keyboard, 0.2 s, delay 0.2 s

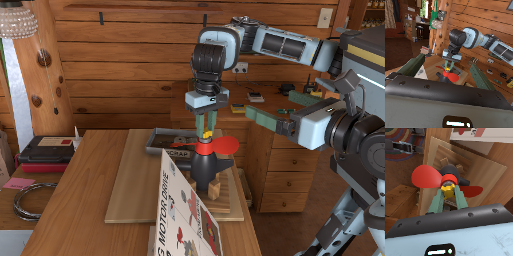R 48 417 719, 0 100 0, -83 0 -56, 27. L 160 230 501, -59 7 81, 81 -2 59, 110. Camera 658, 1 49 87, 100 -3 0

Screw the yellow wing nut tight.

R> w1 z19
